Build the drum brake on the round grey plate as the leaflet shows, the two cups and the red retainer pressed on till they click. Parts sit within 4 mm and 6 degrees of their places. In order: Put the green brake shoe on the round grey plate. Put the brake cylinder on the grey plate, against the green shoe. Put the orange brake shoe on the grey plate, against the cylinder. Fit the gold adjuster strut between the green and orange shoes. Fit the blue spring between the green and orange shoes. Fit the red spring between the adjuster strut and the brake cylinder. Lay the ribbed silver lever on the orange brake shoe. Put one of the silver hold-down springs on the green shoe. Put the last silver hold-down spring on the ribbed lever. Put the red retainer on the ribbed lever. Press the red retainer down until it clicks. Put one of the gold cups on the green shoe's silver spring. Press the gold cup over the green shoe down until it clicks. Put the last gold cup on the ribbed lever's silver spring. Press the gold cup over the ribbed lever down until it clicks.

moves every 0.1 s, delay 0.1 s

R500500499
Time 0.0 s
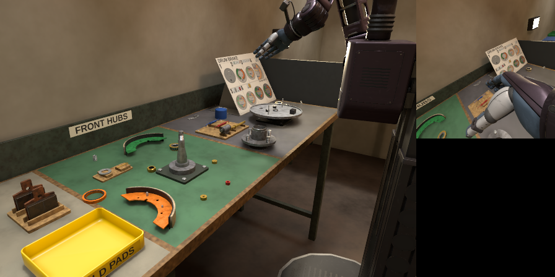C521 R542521503423564497504509600081t513490603i518589604m503590605r489590602l476588586e610455522

R500498499
R500493499e500493500
R499486499e499486500
R499480499e499480500
R500475499e502478501
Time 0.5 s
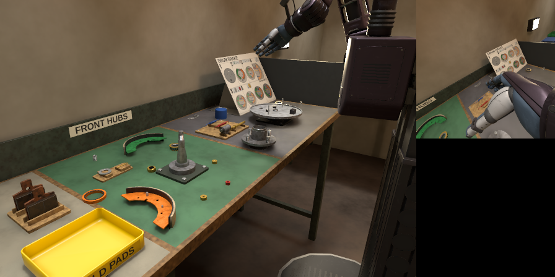C521 R542516503423564497504509599081t513490603i518589604m503590605r489590602l476588586e610450522

R500473499e503477501
R500475499e501478500
R500478499e500478500
R500479499e500478500
R499478499e500478500
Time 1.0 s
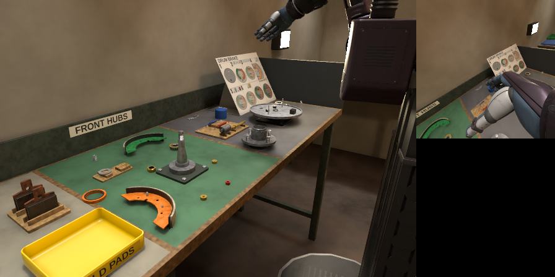C521 R542504504423564497504509600081t513490603i518589604m503590605r489590602l476588586e611441522

R499478499e500478500
R500479499e499478499
R500478499e499478500
R500478499e499478500
R499477499e500478500
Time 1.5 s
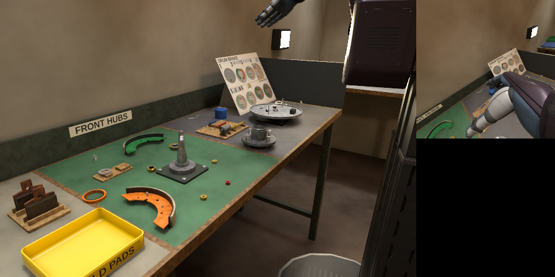C521 R542493504423564497504509600081t513490603i518589604m503590605r489590602l476588586e611429522

R500478499e500478499
R500481499e498478498
R500487499e496480497
R499493499
hold
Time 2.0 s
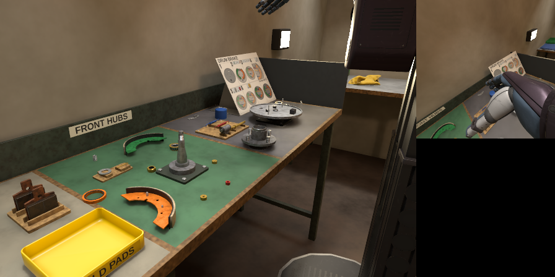C521 R542483503423564497504509599081t513490603i518589604m503590605r489590602l476588586e610417522

hold
R500499499
hold
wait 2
Rr500496501
Ri501500500m501500500r500476499l501487505
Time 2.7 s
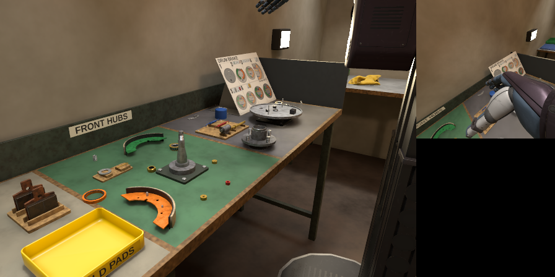C521 R542484503423564497504509599081t513490603i518589604m503590605r489590602l476588586e610417522

Ri502500500r501449481l504461502
Rm502500500r502451459l506447481
Rr503472456l505460461
Rr502493472l503484465
Rr500500490l501499483
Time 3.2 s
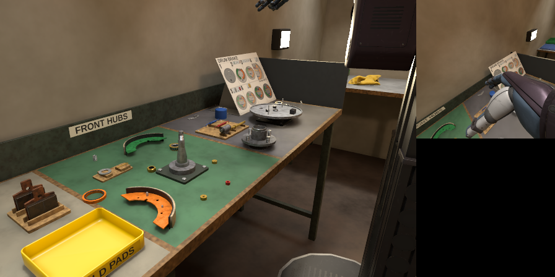C521 R542483503423564497504509599081t513490603i520589604m505590605r492534566l482533570e610417522

Rl500502495
Rr500500499l500501497
R499502497498500499500
R498507493494500498500
R497512488489500497500
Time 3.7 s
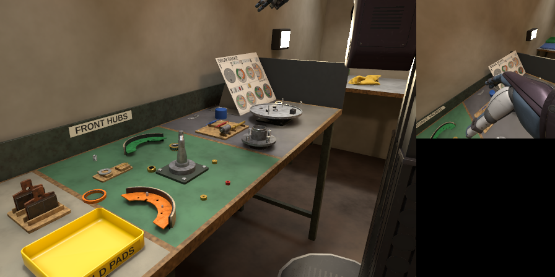C521 R542485502424565495504513599081t513489603i520589604m505590605r492534556l482533550e609418522

R497517482483500496500
R497521476477501494500
R497523470472502493500
R498523464467503491500e473520524
R499522459462505489500
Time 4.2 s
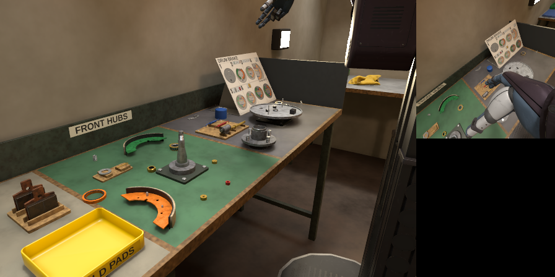C521 R541494491429565473509546588081t513489603i520589604m505590605r492534556l482533550e602422527

R500518454457508486500
R501511451454510483500e470535529
R500502451451513481500e470542531
R496493453448517478500e472548532
R491484458445520474500e474554531
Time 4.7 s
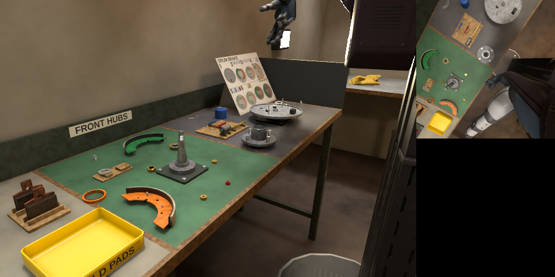C521 R540499464437544436545588517081t513489603i520589604m505590605r492534556l482533550e584442544

R484475467444522471500e478558530
R475469479443525468500e482563529
R466467495443527465500e488566527
R456469512443528463500e494570525
R445474531442530462500
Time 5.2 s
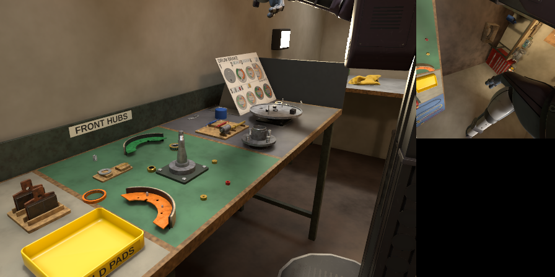C521 R526483457424519438565520427081t513489603i520589604m505590605r492534556l482533550e576473557

R436485551441533463500
R431501571441537464500
R433523588443540464500
R442545600447541466500
R455566607451542467500
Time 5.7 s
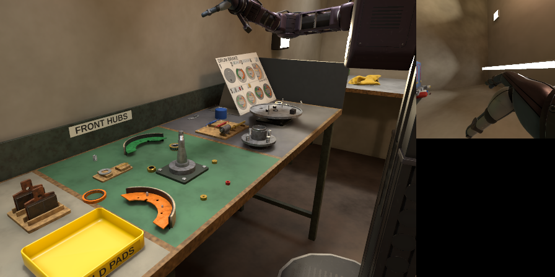C521 R495485490408525469502425434081t513489603i520589604m505590605r492534556l482533550e581500564

R472582607456542468500e532549505
R491592601461542470500e533541504
R509596592467540473500e532536502
R523596582471538474500
R534591571476535476500
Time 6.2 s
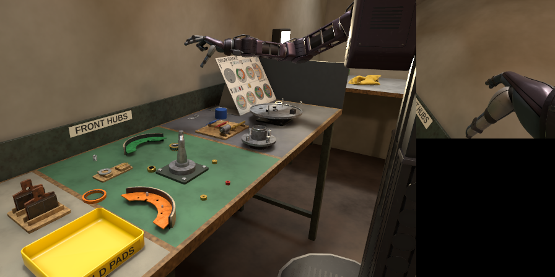C521 R490535547425566503437427526081t513489603i520589604m505590605r492534556l482533550e600528566

R540581557481531479500
R541569545485527482500
R539555534488523485500
R533542525492518488500
R524528516495512492500
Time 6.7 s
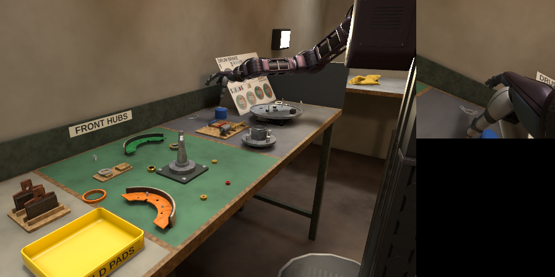C521 R510569570451587510441458570081t513489603i520589604m505590605r492534556l482533550e611536566

R514515508497507495500
R506505502
hold
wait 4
R500498498
hold
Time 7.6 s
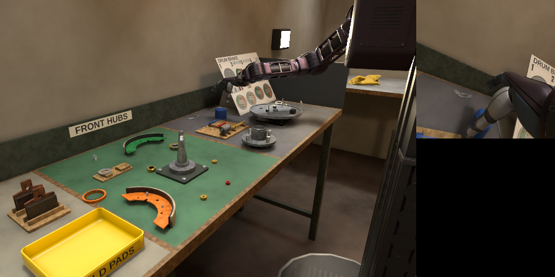C521 R514573572455589511444463574081t513489603i520589604m505590605r492534556l482533550e613537565

R500499498
hold
hold
B501501501
B506506506
B514515516
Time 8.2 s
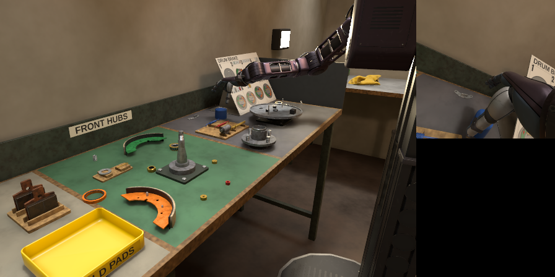C521 R513573571455589510444463574081t513489603i520589604m505590605r492534556l482533550e611537565

B523525527
B531534536
B538541543
B542546548
B543547551
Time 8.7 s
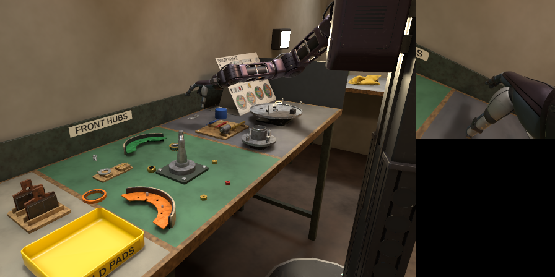C521 R476573544454589504434463566081t513489603i520589604m505590605r492534556l482533550e575537551

B542547550
B540544547
B535539541
B528531533
B520522524
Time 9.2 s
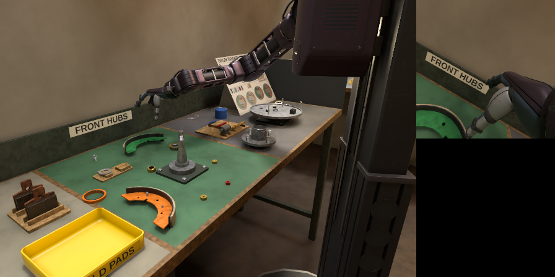C521 R438573505454589497425463554081t513489603i520589604m505590605r492534556l482533550e535537529

B511512513
hold
hold
hold
hold
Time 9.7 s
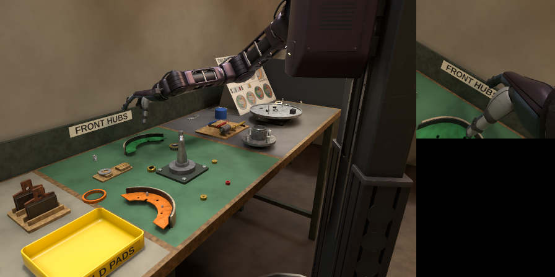C521 R434573500454589496424463553081t513489603i520589604m505590605r492534556l482533550e530537525

hold
hold
hold
hold
R501499499500500499500t500505501i500493501m500494500
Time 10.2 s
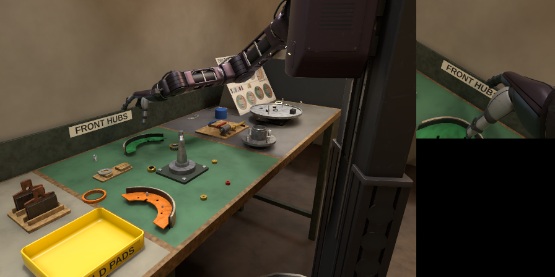C521 R434573499454589496423463553081t513489603i520589604m505590605r492534556l482533550e530537525

R500500499500500497500t500512501i500485501m500488500
R499501498501500496500t500512501m500488500
R499502499501500495500t500512500i500489500m500488500
R499504499501500493500t500512500i500489500m500488500
R499506500501500492500t500512500i500488500m500488500
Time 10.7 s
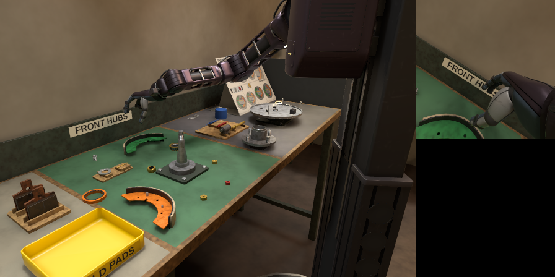C521 R434574499461592497421469552053t513506605i520570606m505572605r492534556l482533550e527536524

R498508499501500491500t500512500i500488500m500488500
R498510499501500490500t500511500i500489500m500488500
R497512499501500489500t500510500i500495500m500492500
R497513499501500488500t500503500i500496500m500495500
R498512499501500488500t500504500m500497500
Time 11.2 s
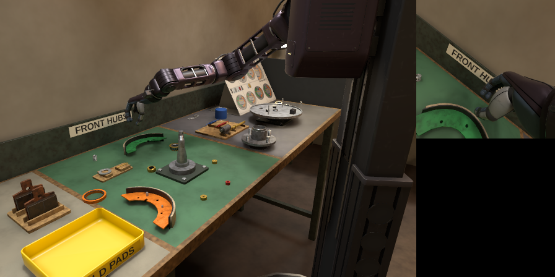C521 R433579499477597498417481552024t513521605i520557606m505557605r492534556l482533550e523535521

R498511499501500489500t500504499i500496499m500497499
R498508500501500491500t502518494i499490497m499491496r500500498l500500498
R499506499501500492500t500506499i500497499m500497499r500500499l500500499
R499504499501500493500t501513496i499494498m500494498r500500498l500500498
R500503499501500494500t499491503i501506502m500505502r500500501l500500501
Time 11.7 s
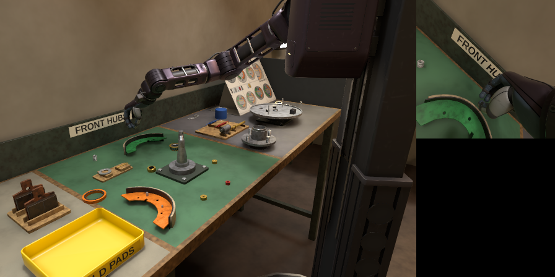C521 R432585500495600500414496552005t513533602i519549604m505550603r492534554l482533549e516533516

R500501500
R500500499500500498500m500505502
hold
R501499499500500499500t500499500
hold
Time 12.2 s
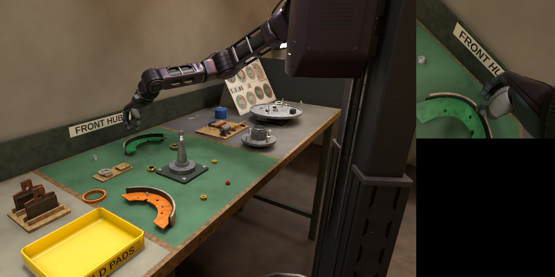C521 R432585500499600500414500552018t513524605i520555606m505555605r492534555l482533550e515532514

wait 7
R501500499
hold
hold
hold
R499507498500501500500
R497515497
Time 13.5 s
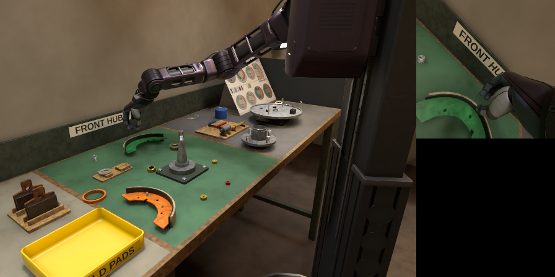C521 R432586500500600500414500552018t513524604i520555606m505555605r492534555l482533550e515533514

R497518497501501500500
R499515497
R500513498
R501511499
R501507499
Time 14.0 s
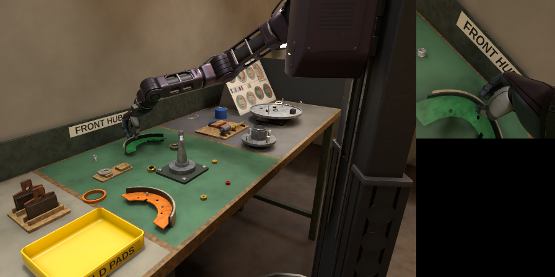C521 R431593499500600501415500553018t513524604i520555606m505555605r492534555l482533550e514535510

hold
hold
Rt500504500i500494500m500495500
hold
Rt500505500i500493500m500495500
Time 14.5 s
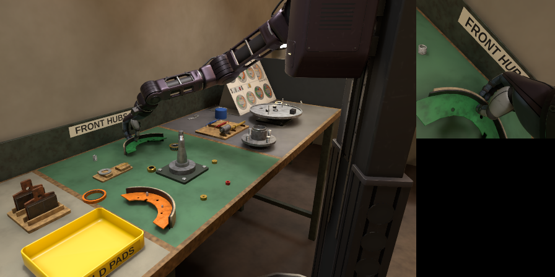C521 R431595499500600500415500553012t513527604i520551606m505551605r492534555l482533550e514535509

Rt500504500i500493500m500495500
Rt500504500i500493500m500495500
Rt500504500i500496499m500495500
Rt500501500i499499499m500494500
Rt502517494i497489496m500493496r500500499l501500499
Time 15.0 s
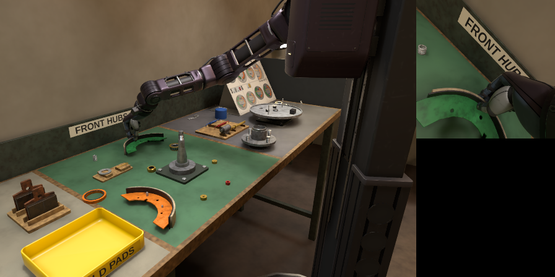C521 R431595499500600500415500553004t513529605i521545606m505546606r492534555l482533550e514535509

Rt504533482i495483492m499487491r500500498l501500498
Rt507543470i493478487m498482486r500500497
R501499499l500500498
R501494499t507542471i492476487m499481487r500500498l500500498
R500489500r500500498e499493507
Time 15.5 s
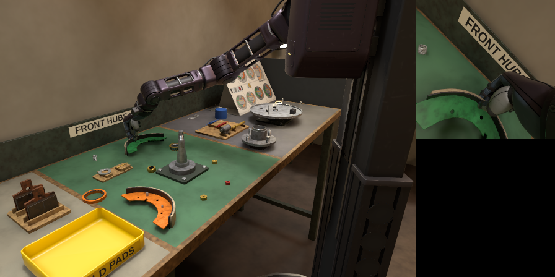C521 R431595499500600500415500553000t512532604i521543606m505544605r492533552l482533547e514535509

R500484499m498480487r500500498l501500498
R501485499
R501489498i492478487r500500498l500500498
hold
hold
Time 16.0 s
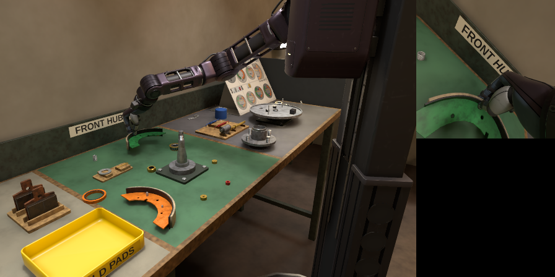C521 R431590499500600501415499553000t511531604i521542606m505545605r492533549l482533545e514533512

R501498499t509542471i492479488r500501498l500501499
hold
R503494501500497499500
R507489505500491499500
R514480511500484499500t509542470m498480486r499501499l500501499
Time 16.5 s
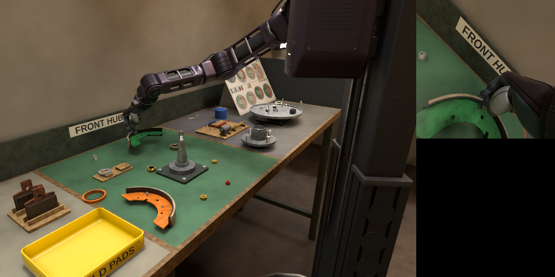C521 R432588500500600501412500548000t511531604i521542605m506545605r492534548l482534544e515532515

R522472517499479499500
R528464521499474499500
R533459523500471499500
R533459522500470499500
R530464519500472499500
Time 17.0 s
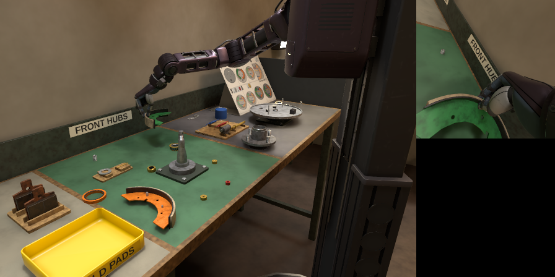C521 R444573510501600501401501511000t511531604i521542605m505545605r491535547l482535543e527524532

R524472515500477499500
R516483510500482499500
R509491505500488499500
Rt510542470r500501500
hold
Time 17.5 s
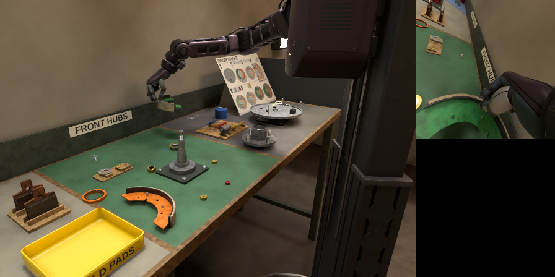C521 R453564516502600501403502478000t511531604i521542605m505545605r491535547l482535543e537514543

hold
B498499500
B491496500
B482492500
B472488500
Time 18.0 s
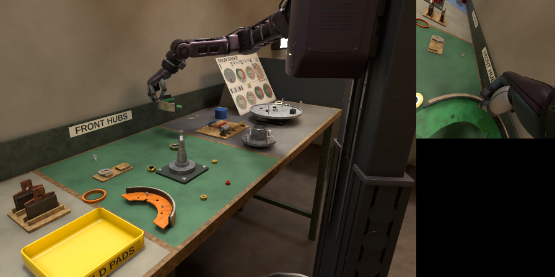C521 R455564517503600501402503478000t512531604i521542605m505545605r491536547l482535543e541514544

R505497500 B463485501
B454481501
B448478501
Rt511543469 B443476500
B439475500
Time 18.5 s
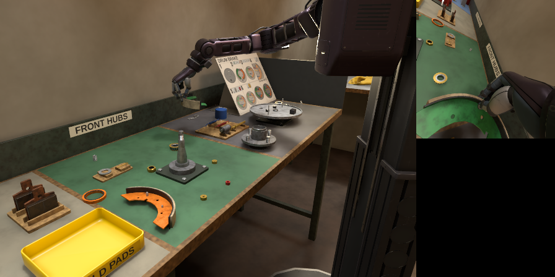C521 R482564524502600501403502478000t512531604i521542606m505545605r491536547l482535543e566514552

B437474501
B435473501
B436473501
B439475501
B442476501
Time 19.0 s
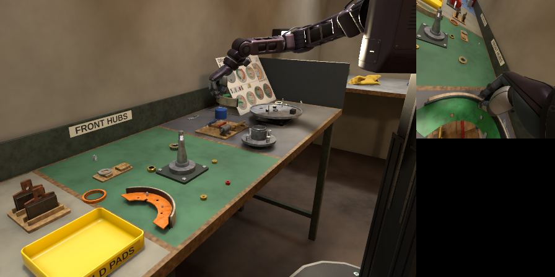C521 R513564533502600501403502478000t512531604i521542606m505544605r491536547l482535543e594514560

B447478500
B454481500
B462484500
B471488501
B480491501
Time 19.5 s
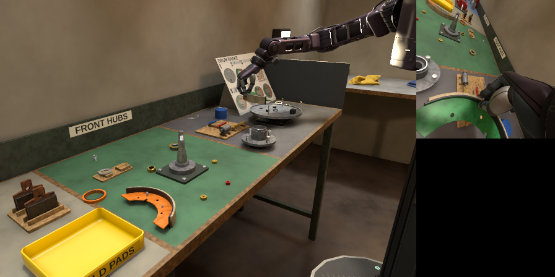C521 R541563541502600501403502477000t512531604i521542606m505544605r491536547l482535543e624514569

B490496500
hold
hold
hold
hold
